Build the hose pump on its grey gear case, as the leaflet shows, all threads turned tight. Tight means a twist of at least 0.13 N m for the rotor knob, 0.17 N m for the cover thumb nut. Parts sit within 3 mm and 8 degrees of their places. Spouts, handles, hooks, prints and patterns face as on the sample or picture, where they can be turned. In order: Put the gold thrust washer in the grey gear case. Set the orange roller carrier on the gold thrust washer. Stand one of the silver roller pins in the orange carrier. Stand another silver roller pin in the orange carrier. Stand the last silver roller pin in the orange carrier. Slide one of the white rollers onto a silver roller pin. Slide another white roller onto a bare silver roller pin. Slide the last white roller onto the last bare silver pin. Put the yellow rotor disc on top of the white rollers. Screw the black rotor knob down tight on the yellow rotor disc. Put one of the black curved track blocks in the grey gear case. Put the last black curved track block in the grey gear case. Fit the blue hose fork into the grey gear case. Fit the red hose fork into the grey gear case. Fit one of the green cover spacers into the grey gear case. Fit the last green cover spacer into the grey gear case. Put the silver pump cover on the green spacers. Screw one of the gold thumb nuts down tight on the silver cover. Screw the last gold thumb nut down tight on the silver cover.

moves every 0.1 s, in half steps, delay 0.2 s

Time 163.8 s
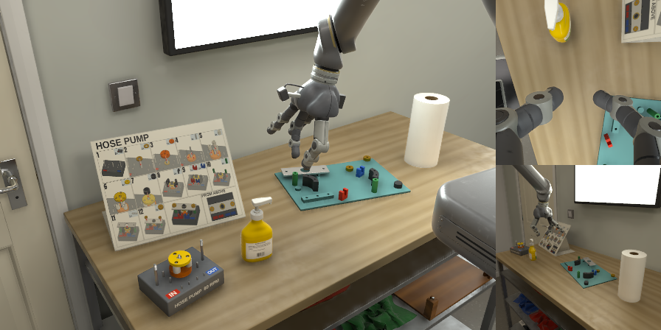C528 R532623497478597492466500594036t500470676i530623659m500528678r470624657e570491430

R588500563502500493500e506506536
R586500564502500493500e502510537
R584500566502500493500e505510540
R586500566502500493500e508512544
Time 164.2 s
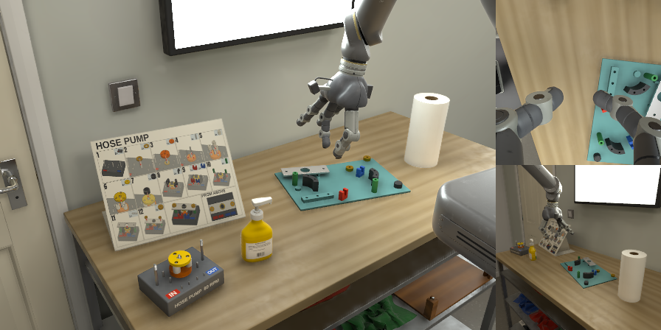C528 R552623511483598494466500594036t500470676i530623659m500528678r470624657e572491438

R588500565504498493500e510514543
R586500566504500493500e510516545
R586500564502500493500e511518549
R586504564502500493500e512522551
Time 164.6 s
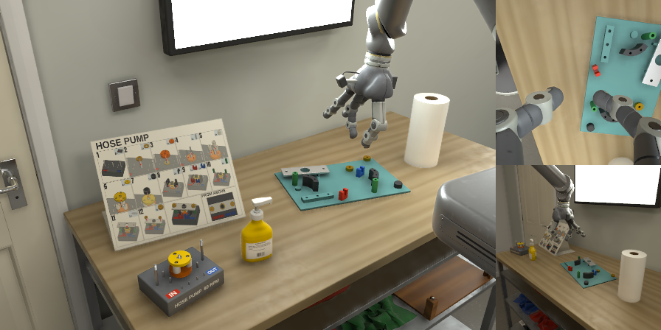C528 R571623525488599495465500594036t500470676i530623659m500528678r470624657e574494448

R586512566504500493500e513526555
R581526563503500495500e512532559
R576542558503500495500e511540563
R567562550505500495500e507548562
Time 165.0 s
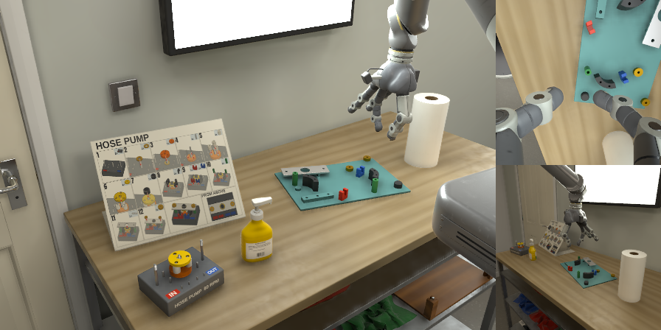C528 R591625539492600497465500594036t500470676i530623659m500528678r470624657e577499460

R555578541505500495500
R536592527503500495500
R523598517503500495500
R510592508505500495500
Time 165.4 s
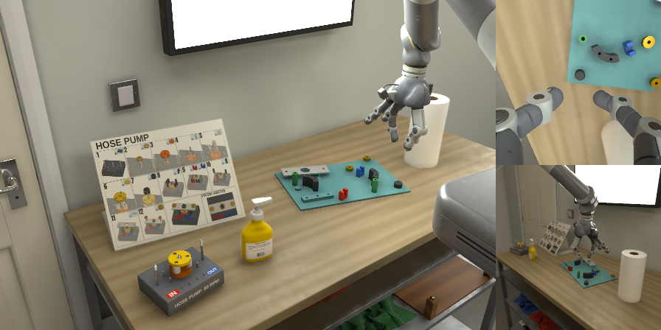C528 R605640549496600498465501594036t500470676i530623659m500528678r470624657e580510474

R502580501
R498564499503500497500e489538520
R498548499e489530513
R498524501
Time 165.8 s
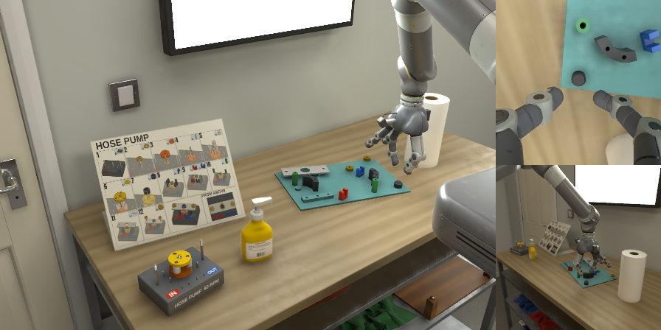C528 R607659550499600499465501594036t500470676i530623659m500528678r470624657e579522484

R500506500
hold
hold
R500512500
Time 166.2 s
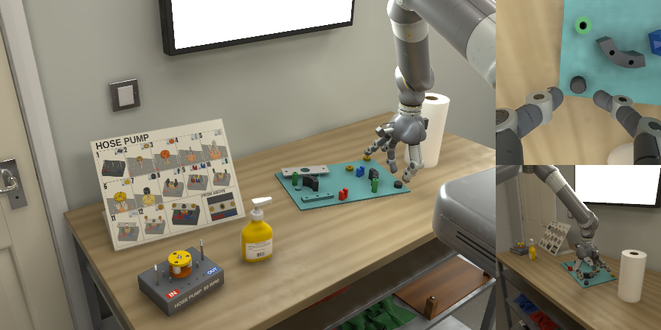C528 R607664550500600500465500594036t500470676i530623659m500528678r470624657e578526486

R499524498
R499528498
R500524500
R500520500
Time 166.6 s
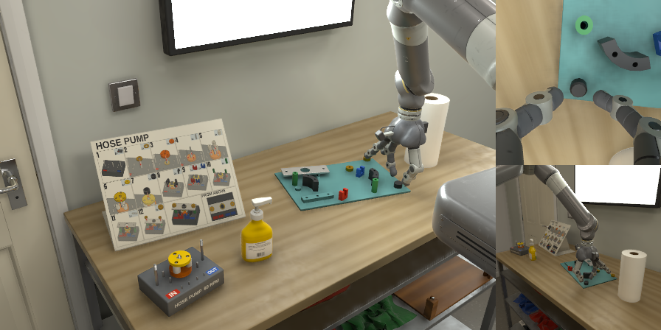C528 R607667550500600500465500594036t500470676i530623659m500528678r470624657e578527487

R500516500
R500510500
hold
hold
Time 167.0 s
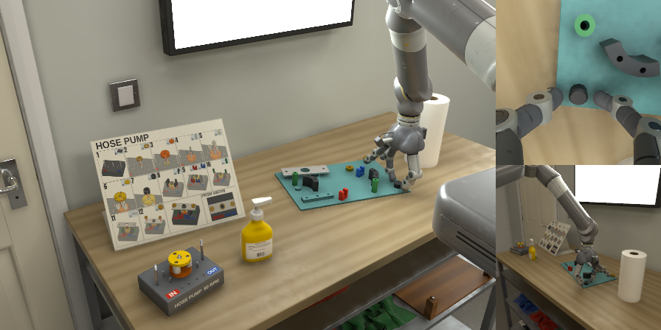C528 R607671550500600500465500594036t500470676i530623659m500528678r470624657e579530488

Rt500504500i500502498m500497500
Rm500496500
Rt500504500
Rt500499500m500496500
Rt500499500m500496500
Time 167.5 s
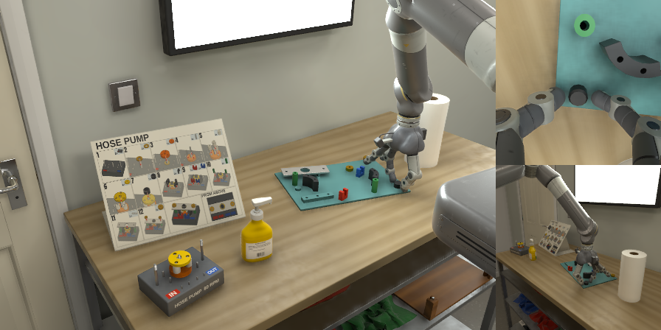C528 R607671550500600500465500594030t500472676i530622659m500525678r470624657e579530489

Rm500496500
Rm500496500
Rm500496500
Rm500496500
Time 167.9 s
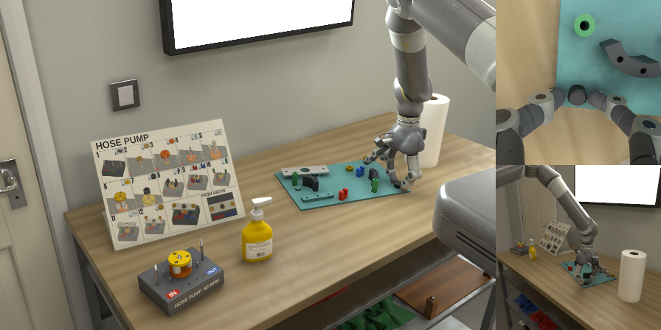C528 R607671550500600500465500594026t500472676i530622660m500521678r470624657e579530489

Rm500496500
Rm500496500
Rt500502500m500498500
Rt500506499i500501499m500494498r500496503
Rt500509497i500496503m500489495r500493506
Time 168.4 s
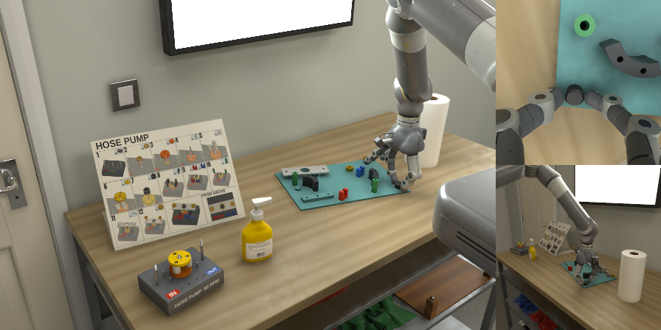C528 R607671550500600500465500594023t500471676i530622660m500517678r470624657e579530489

R500498500t500510497i500493506m500487494r500492506
R500480500t500510497i500492506m500487495r500492506
R500458500i500494504r500492506
R500438500r500492505
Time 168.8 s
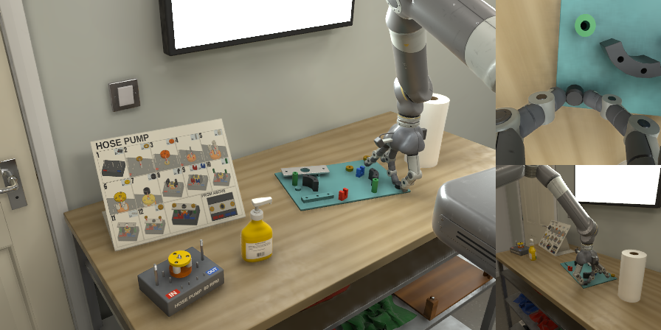C528 R607671550500600500465500594019t500473675i530616665m500515677r470618662e579530489

R500422500i500494504r500492505e493456467
R495408497i500493504m500487495r500492505
R490400492r500492505
R479398485i500496502r500492505
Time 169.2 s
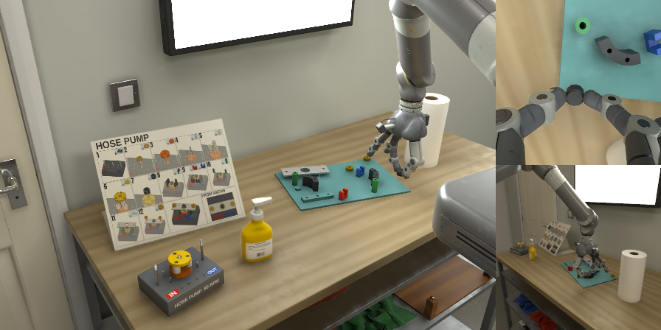C528 R607658550500600500465500594019t500473675i530609669m500516677r470608669e578522483

R468404475i500496502r500493504
R451416464498502499500i500495502e480450433
R437432453e472456429
R425452446i500496502e474464428
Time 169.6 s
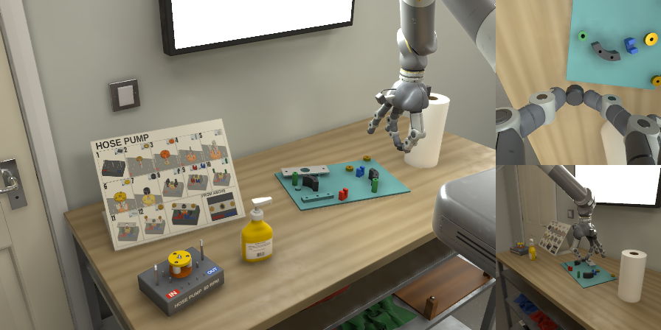C528 R603637547499600501465499594019t500473675i530602673m500515677r470599675e577509471

R420470441500502500500i500496502e475472430
R417484438
R414492436
R414498436498502499500
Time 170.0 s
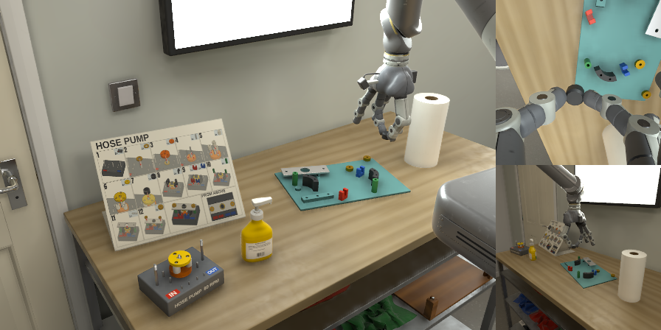C528 R587625536500600501467499594019t500473675i530596676m500515677r470597676e572500455

R415500438
R414502436e475496445
R414500436e477498444
R416500436e479500446
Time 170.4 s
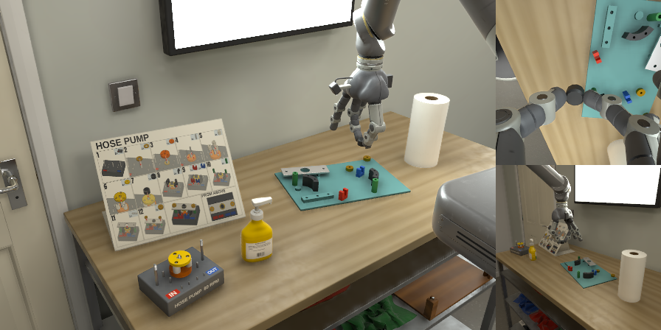C528 R568624522500600500468500595019t500473675i530595677m500515677r470597676e566497442

R416500436498502501500e482502447
R414500436e482502449
R414500436501502502500e483504451
R414500436e483506451
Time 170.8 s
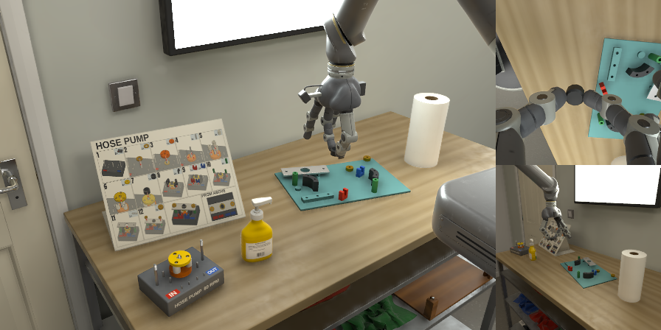C528 R549624508501600500468500595019t500473675i530595677m500515677r470597676e561497430

R416500436e482512455
R415500438498502501500e482514457
R415500438e480516458
R416500436
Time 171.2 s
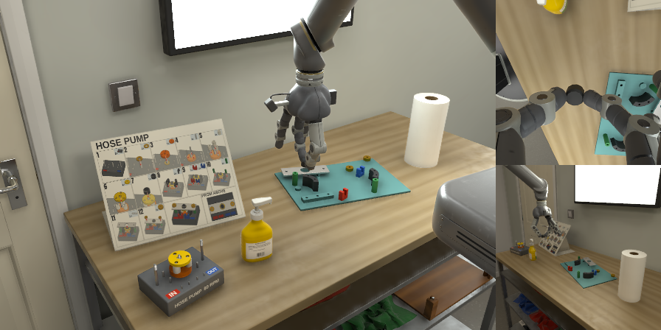C528 R529624495500600500469500595019t500473675i530595677m500515677r470597676e557498418

R416500436
R415500438
R415500438500502500500
R414500436e477528463
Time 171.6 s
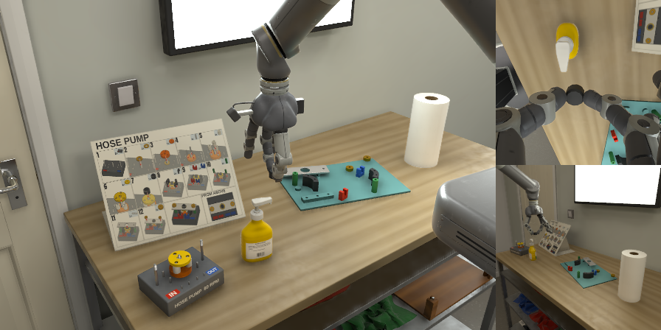C528 R512624483500600500470500596019t500473675i530595677m500515677r470597676e552502409

R416500434e477530463
R416504436499502502500e477532469
R417508440e476536473
R418518441
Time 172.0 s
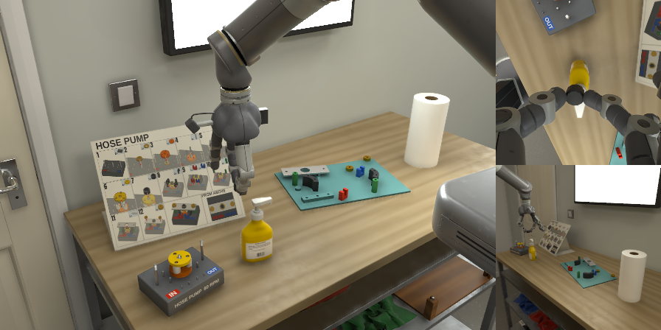C528 R491624467501600500471500596019t500473675i530595677m500515677r470597676e547508401

R420530441
R430550447
R442564456501502502500
R461570471
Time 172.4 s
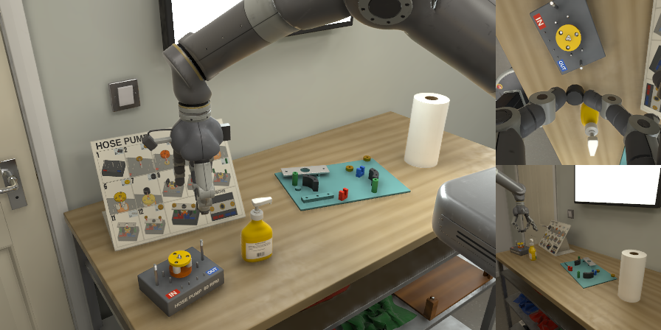C528 R472628454501600500472501596019t500473675i530595677m500515677r470597676e541518397

R477570483
R490558494e481540499
R496544499
R500524500
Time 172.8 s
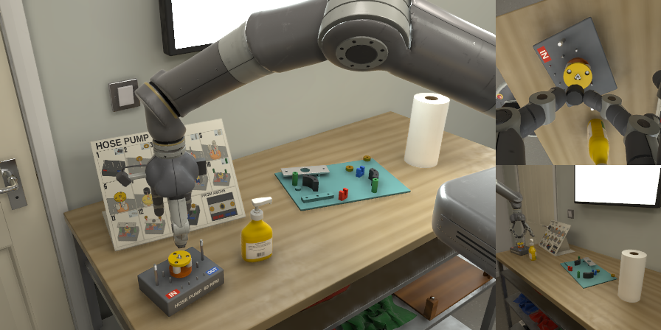C528 R463643447501600500473500596019t500473675i530595677m500515677r470597676e534530395

hold
hold
R500498500
R500500500
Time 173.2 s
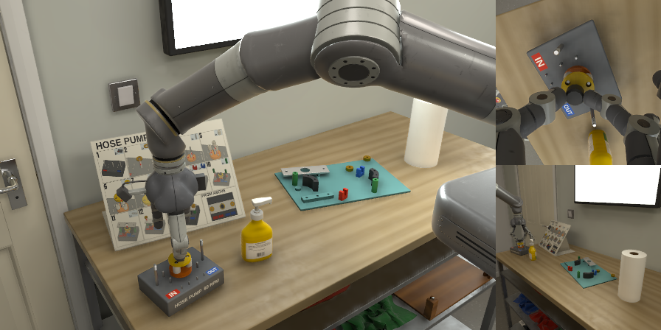C528 R462649447500600500473500596019t500473675i530595677m500515677r470597676e533534395

R499502504498500499500
R500504506496500499500
R500508506
R501510502
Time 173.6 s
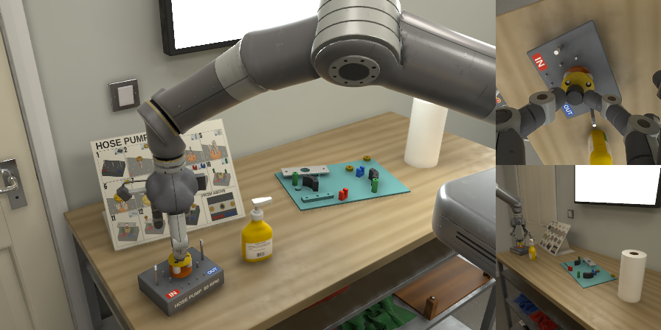C528 R462649447500600499473501596019t500473675i530595677m500515677r470597676e532534396

R502510499
R500508500
R500504500
hold
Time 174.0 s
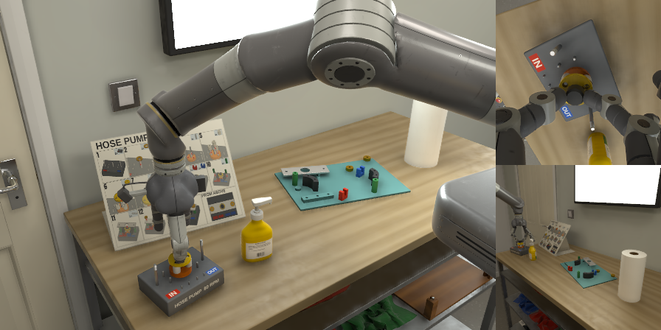C528 R462651447500600498473502596019t500474675i530595677m500516677r470597676e532535397

hold
R500502500500516500500
R502502499500536500500
R504502499500564500500
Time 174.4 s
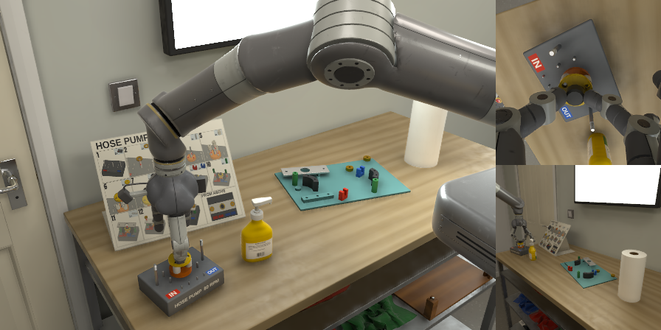C528 R462652447500600498475502597019t500474675i530595677m500516677r470597676e532535397

R504502499500590500500e495526468
R504502499500600500500
R503502497500602500500
R503502497500604500500
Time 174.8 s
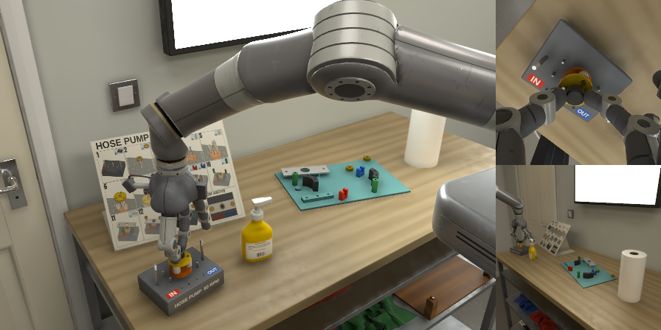C528 R462652447499600498528502596019t500474675i530595677m500516677r470597676e531538393

R503502497500604500500e500538461
R503502495500602500500
R501502496499602498500
R501502496499602498500
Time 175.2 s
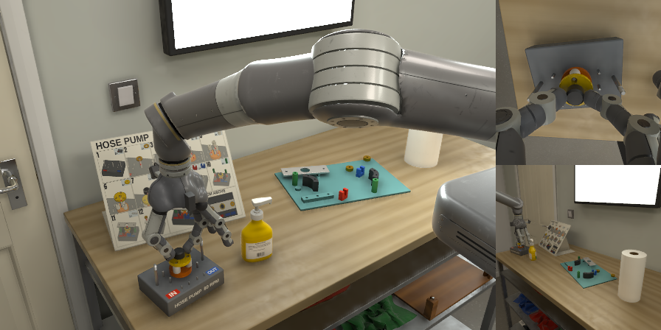C528 R463652447498600499588503548019t500474675i530595677m500516678r470597676e531545385

R501502496500602500500e502546468
R498502494500602500500
R498502494500602500500
R497502497500602500500
